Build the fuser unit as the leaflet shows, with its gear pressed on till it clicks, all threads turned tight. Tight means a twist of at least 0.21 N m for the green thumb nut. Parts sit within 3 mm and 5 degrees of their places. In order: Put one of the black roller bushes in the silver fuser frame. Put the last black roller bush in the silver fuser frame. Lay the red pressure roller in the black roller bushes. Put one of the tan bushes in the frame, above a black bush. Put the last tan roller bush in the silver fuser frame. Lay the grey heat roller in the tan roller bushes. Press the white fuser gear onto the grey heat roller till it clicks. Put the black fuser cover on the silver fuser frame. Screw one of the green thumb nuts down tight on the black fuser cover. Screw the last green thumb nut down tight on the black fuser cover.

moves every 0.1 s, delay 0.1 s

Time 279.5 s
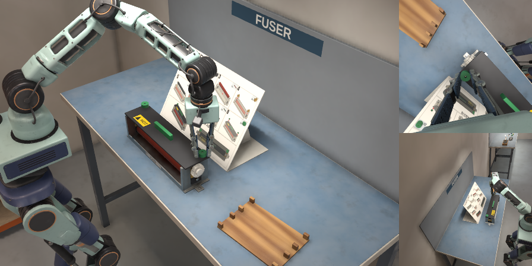C537 R497721517499600500400499491026e431626569

R500501500499512500500
R500501500499513500500
R500501500500513500500
R500501500500513500500
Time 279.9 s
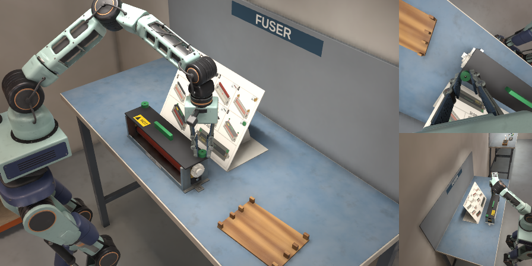C537 R497721517499600499401499511026e432628571

R500501500500513500500
R500501500500513500500
R500501500500513500500
R500501500500513500500
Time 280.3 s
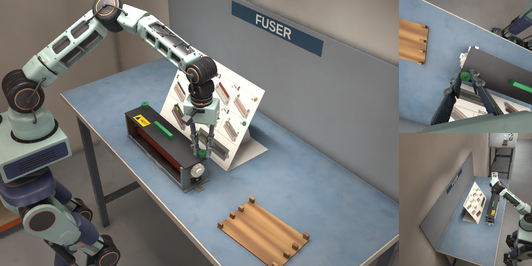C537 R497721517499600499405499530026e432629572

R500501500500513500500
R500501500500513500500
R500501500500513500500e502507504
R500501500500513500500
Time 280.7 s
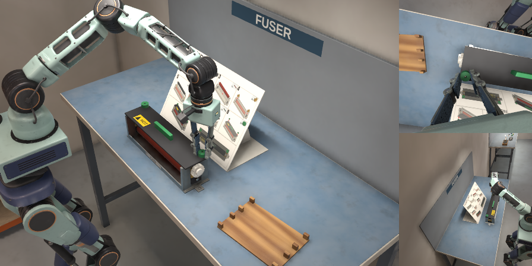C537 R497721517499600499413499549026e433631573

R500501500500513500500
R500501500500512500500
R500501500500509500500
R500501500500506500500
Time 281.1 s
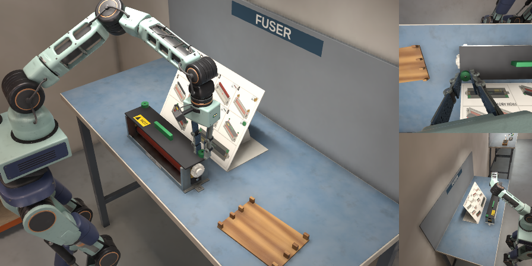C537 R497721517499600500424499565026e433633574

R500501500500505500500
R500501500500504500500
R500501500500504500500
R500501500500505500500
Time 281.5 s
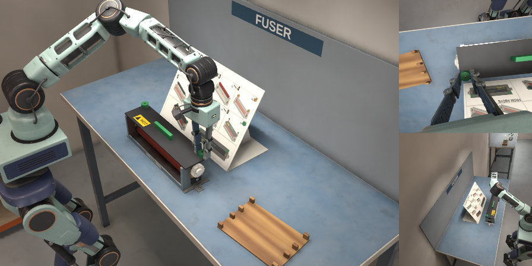C537 R497721517499600500430499571026e433633574

R500501500500508500500
R500501500500511500500
R500501500500512500500
R500501501500513500500
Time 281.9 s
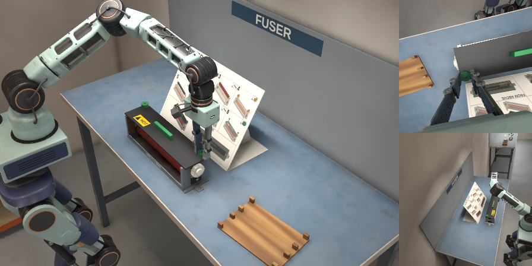C537 R497721517499600500439499579026e433634575

R500501501500513500500
R500501501500513500500e502507505
R500501501499513500500
R500501501499513500500
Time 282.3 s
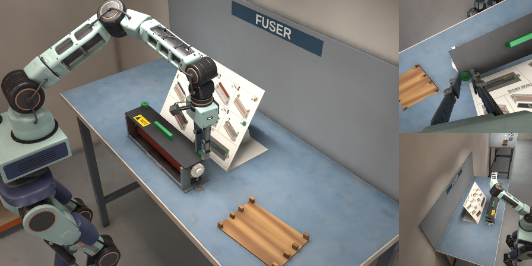C537 R497721517499600500456500590026e434636576

R500501500500513500500
R500501500500512500500
R499501501500509500500
R499501501500506500500
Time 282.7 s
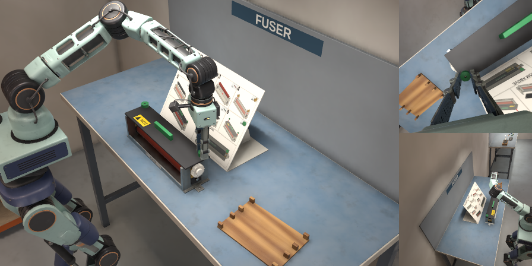C537 R497721517498600499474500596026e435637577

R499501501500505500500
R500501501500505500500
R500500500500500500500
hold
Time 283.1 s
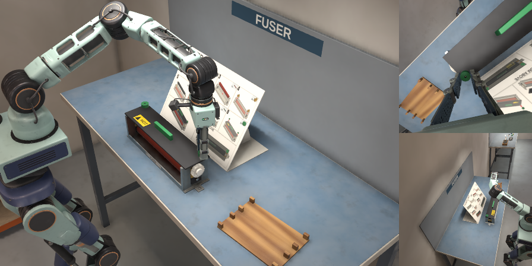C537 R497721517499600499482500598026e435637577

hold
hold
hold
R500500500500507500500
R500500500500514500500
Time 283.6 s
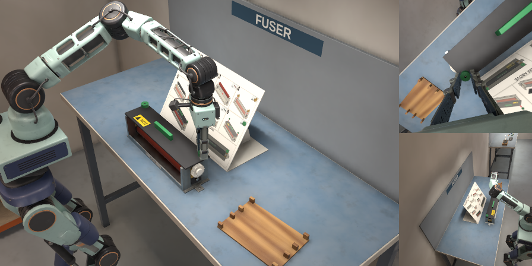C537 R497721517499600499482500598026e435637577

R500500500500517500500
R500500500500517500500
R500500500500511500500
hold
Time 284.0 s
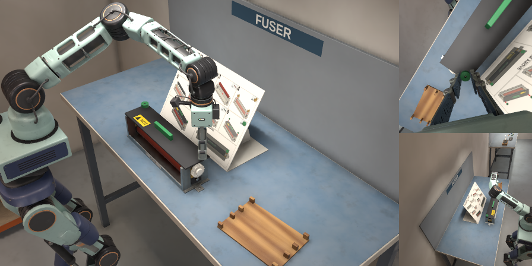C537 R497721517498600500504500600026e435638577

hold
R500500500500501500511
hold
hold
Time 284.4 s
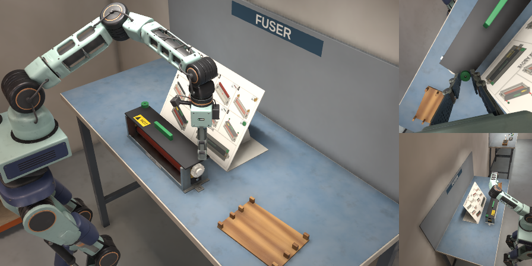C537 R497721517499600500506500600033e435639577

hold
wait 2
R500488500500500500523
R498475501499500498500e493490503
R489466502499500494500e480480513
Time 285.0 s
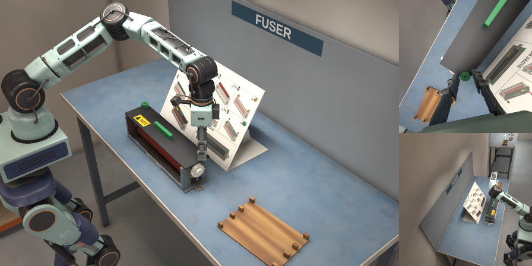C537 R497719517498600500506501600038e435638577

R478463504499500490500e467470520
R467464505499500487500e454464526
R460470506498500486500e447466528
R457476506498500487500e444471526
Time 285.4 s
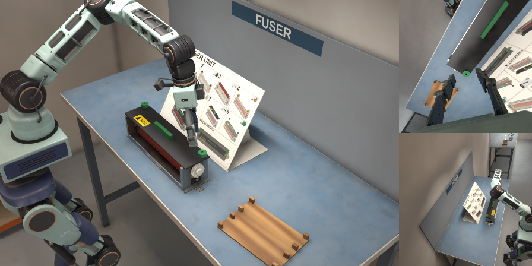C537 R489704519513599498507501600060e421626585

R458481506498500489500e448479521
R468486504499500492500
R478490503499500496500
R489496501499500499500
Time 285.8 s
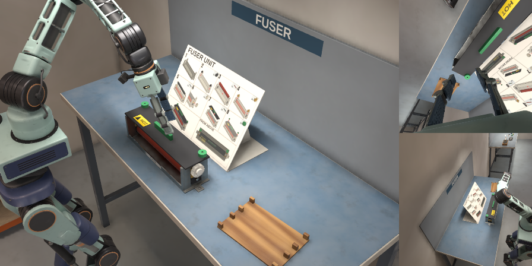C537 R471695522531595495507503600060e398615595

R497499501
R501500500
hold
hold
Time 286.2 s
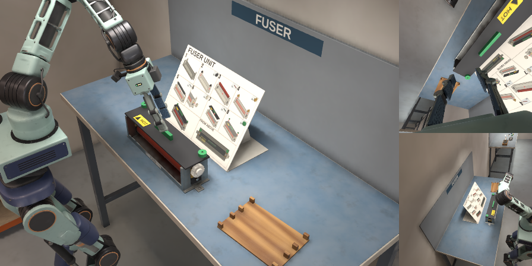C537 R468693522533594494507504600060e395615597

hold
hold
hold
hold
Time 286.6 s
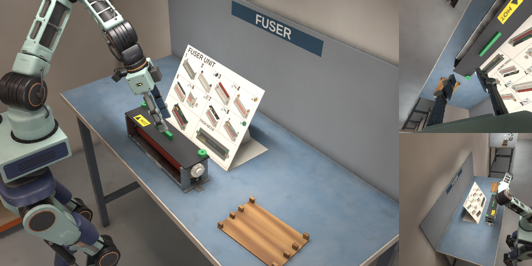C537 R468693522532594494507504600060e395615597

hold
hold
hold
hold
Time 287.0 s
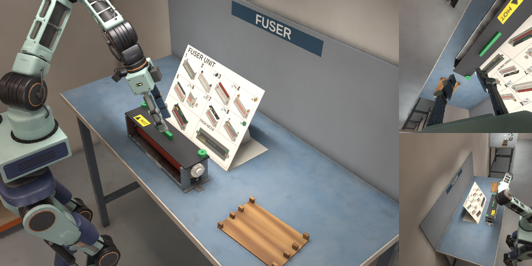C537 R468693522532594494507504600060e395615597

done
